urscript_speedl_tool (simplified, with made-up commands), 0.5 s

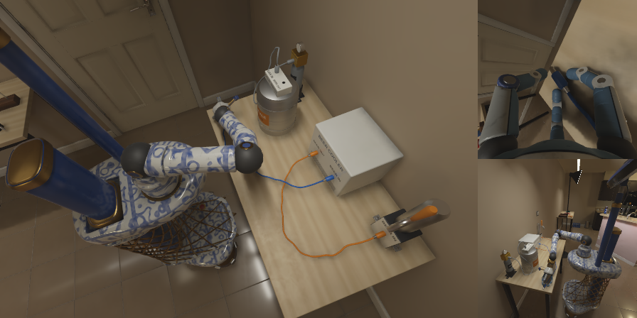R -191 918 805, -17 67 72, 15 74 -65, 37, tips 0 -27 146, 22 12 147, -23 13 146. Base. Camera 1760, -10 87 48, 99 11 0

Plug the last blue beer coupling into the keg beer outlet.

speedl(in_tool([-0.001, 0.009, 0.009, 0.00, 0.00, 0.00]), a=5)
rq_move(211)
set_thumb([0.000, 0.013, 0.000])
set_index([-0.014, -0.008, -0.001])
set_middle([0.012, -0.006, -0.001])
set_base([0.000, 0.000, 0.000])
